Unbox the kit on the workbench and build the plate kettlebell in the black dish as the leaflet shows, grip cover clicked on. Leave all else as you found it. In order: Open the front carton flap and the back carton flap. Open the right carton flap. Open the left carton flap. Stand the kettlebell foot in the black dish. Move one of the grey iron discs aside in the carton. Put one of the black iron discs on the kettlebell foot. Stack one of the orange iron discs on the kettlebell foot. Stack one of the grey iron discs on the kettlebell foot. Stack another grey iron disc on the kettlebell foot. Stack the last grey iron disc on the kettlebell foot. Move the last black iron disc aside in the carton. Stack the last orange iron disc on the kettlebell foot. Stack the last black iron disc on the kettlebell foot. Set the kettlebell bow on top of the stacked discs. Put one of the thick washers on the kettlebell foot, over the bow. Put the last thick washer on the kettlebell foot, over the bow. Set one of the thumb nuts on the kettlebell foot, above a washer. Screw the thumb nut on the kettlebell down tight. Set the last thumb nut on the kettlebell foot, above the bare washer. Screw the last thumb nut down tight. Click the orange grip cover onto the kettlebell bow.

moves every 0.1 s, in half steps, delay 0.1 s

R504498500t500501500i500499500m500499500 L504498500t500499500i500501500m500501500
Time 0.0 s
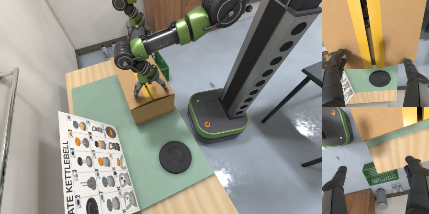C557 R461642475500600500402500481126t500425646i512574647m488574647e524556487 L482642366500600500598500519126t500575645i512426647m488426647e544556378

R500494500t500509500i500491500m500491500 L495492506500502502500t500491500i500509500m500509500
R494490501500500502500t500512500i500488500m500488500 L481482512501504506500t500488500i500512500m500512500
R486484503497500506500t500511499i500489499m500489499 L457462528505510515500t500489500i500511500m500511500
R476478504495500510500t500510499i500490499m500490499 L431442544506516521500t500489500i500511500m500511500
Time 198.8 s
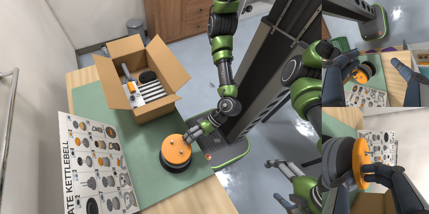C557 R516655309414510449492401494012t500459651i512488629m488488629e560591413 L578628268497590543506543410070t500544645i512457647m488457647e608591339

R557502538t500491496i500534512m500534512
R570498549t500513495i500534504m500531505
R573478553t500515495i500527502m500528502
R564438546502504496500t500516495i500515500
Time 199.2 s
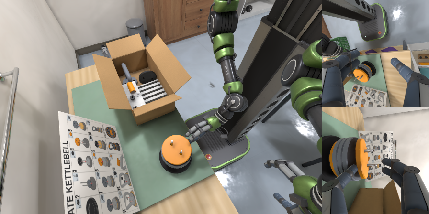C557 R525655314414510449492400494057t500453646i512529647m488526647e560591416 L578628268497590543506543410070t500544645i512457647m488457647e608591339

R548410541505508488500t500507499
R523406532510514479500t500499502
R501418526513518469500t500496503
R484434523516524463500
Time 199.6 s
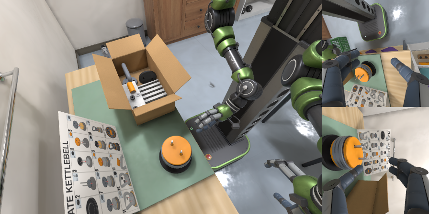C557 R532641320413518453485402492057t500463645i512538647m488538647e559592426 L578628268497590543506543410070t500544645i512457647m488457647e608591338

R476446522516526459500
R469450525514528459500
R465454533514528461500
R455456548510532463500
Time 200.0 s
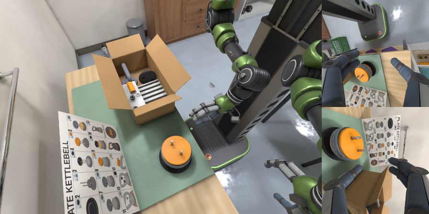C557 R528633324414541468461409487060t500461646i512538647m488538647e559592426 L578628268497590543506543410070t500544645i512457647m488457647e608591338

R447460565507534465500
R435468586503540468500
R428474601499542472500
R421478613496544476500
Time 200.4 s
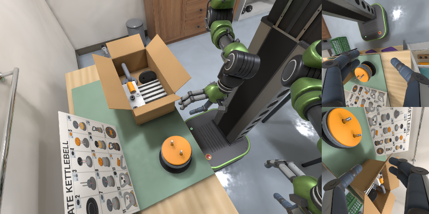C557 R519627335420559486442419493060t500461646i512538647m488538647e559592426 L578628268497590543506543410070t500544645i512457647m488457647e608591338

R418478617496544476500
R418480619496544476500
R418480619496546476500
R418480621498546478500
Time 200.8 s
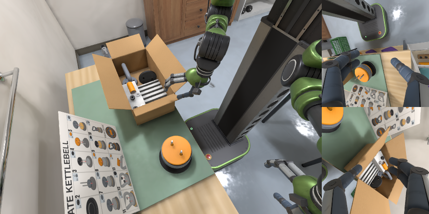C557 R506624354429570504431429511060t500461646i512538647m488538647e561592433 L578628268497590543506543410070t500544645i512457647m488457647e608591338

R418480621496546478500
R420482619494544479500
R422486615490544481500
R429494608485544485500
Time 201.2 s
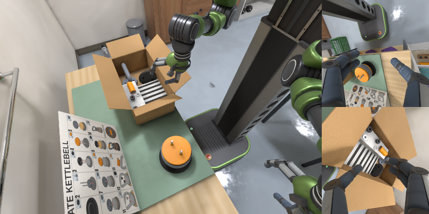C557 R493622374441579518427439531060t500461646i512538647m488538647e564592434 L578628268497590543506543410070t500544645i512457647m488457647e608591338

R436500602483544486500
R442506595481544486500
R449510589479542486500
R456516584477542486500
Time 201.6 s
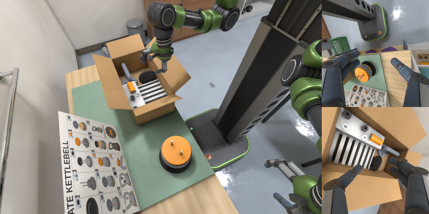C557 R482622390454586523432450554060t500461646i512538647m488538647e566592431 L578628268497590543506543410070t500544645i512457647m488457647e608591338

R460520578475540484500
R465524573473540483500
R469526569474538481500
R471530568472538481500
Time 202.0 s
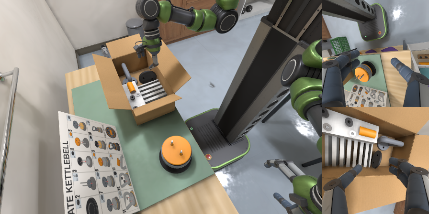C557 R476626403468593518443466575060t500461646i512538647m488538647e564592428 L578628268497590543506543410070t500544645i512457647m488457647e608591338

R473530566472538479500
R476532564472538479500
R476532564470536479500
R478534562470534479500
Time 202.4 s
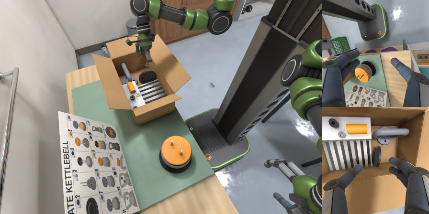C557 R471631413482598508458485590060t500461646i512538647m488538647e559592427 L578628268497590543506543410070t500544645i512457647m488457647e608591338

R478540562468532479500
R478556558466528479500
R481572552464520476500
R484586543462512478500
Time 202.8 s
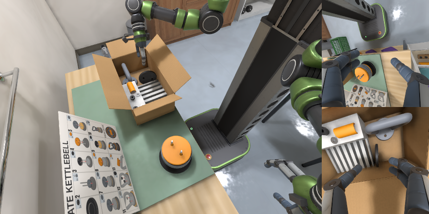C557 R468639423495600491474507596060t500461646i512538647m488538647e551592428 L578628268497590543506543410070t500544645i512457647m488457647e608591338

R489588531466504481500
R494564520475502488500
hold
R502510502496500500500
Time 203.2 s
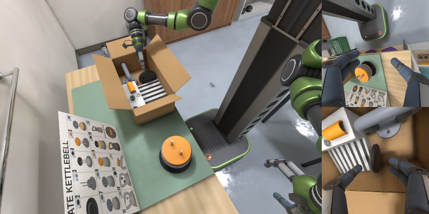C557 R466652427505596473479527594060t500461646i512538647m488538647e541590432 L577628268497590543506543410070t500544645i512457647m488457647e608591338

hold
hold
hold
R502498500
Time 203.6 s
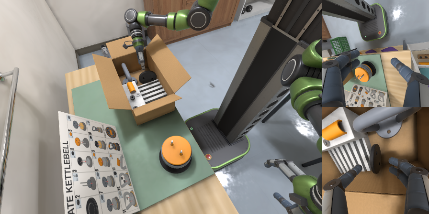C557 R466652427505596473479528594060t500461646i512538647m488538647e540590433 L578628268497590543506543410070t500544645i512457647m488457647e608591339

Ri500492500m500491500
Ri500487502m500487502
Ri500477495m500477495
Ri500478494m500478494
Ri500478492m500478492
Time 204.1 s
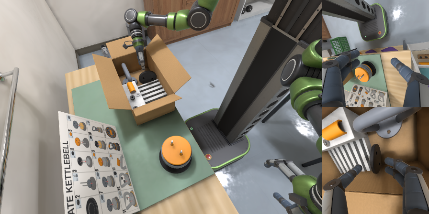C557 R466652427505596473479528594047t500461646i512525647m488525647e540590433 L577628268497590543506543410070t500544645i512457647m488457647e608591338

Ri500480490m500480490
Ri500481489m500481489
Ri500482488m500482488
Ri500485487m500485487
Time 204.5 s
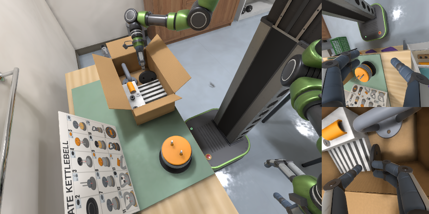C557 R466652427505596473479528594020t500461646i512499635m488499635e540590433 L578628268497590543506543410070t500544645i512457647m488457647e608591339

Ri500490489m500490489
Ri500494491m500494491
Ri500497494m500497494
hold
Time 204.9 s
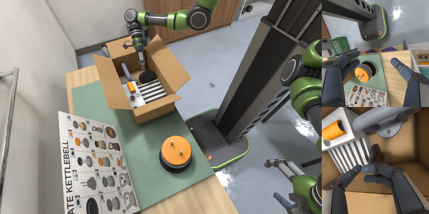C557 R466652427505596473479528594006t500461646i512484621m488484621e540590433 L578628268497590543506543410070t500544645i512457647m488457647e608591339

hold
R514528505498496500500
R523556508498494498500
R525574509
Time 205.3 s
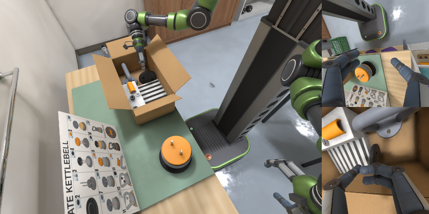C557 R466654427505596472478528593004t500461646i512482618m488482618e540590433 L578628268497590543506543410070t500544645i512457647m488457647e608591338

R520572506498496498500
R512564503
R506558503
R502552500
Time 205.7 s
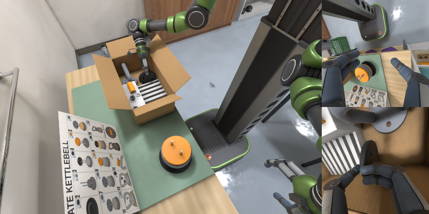C557 R469666428508596471476530593004t500461646i512482618m488482618e538589434 L578628268497590543506543410070t500544645i512457647m488457647e608591338

R502548500
R504536500
hold
R502506500m500500501
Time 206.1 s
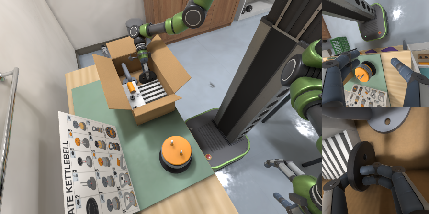C557 R469674428508595471476530592005t500460646i512482617m488482617e535588435 L578628268497590543506543410070t500544645i512457647m488457647e608591338

hold
Ri500500501
hold
Rt500520500
Rt500522500
Ri500499499m500500499
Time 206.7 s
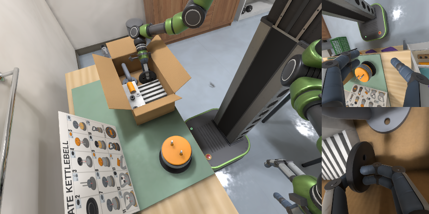C557 R469674428507595471476530592003t500463647i512484619m488484618e535588435 L578628268497590543506543410070t500544645i512457647m488457647e608591339

Ri500497497m500497497
Ri500494495m500495495
Ri500492493m500492493
Ri500489492m500490492
hold
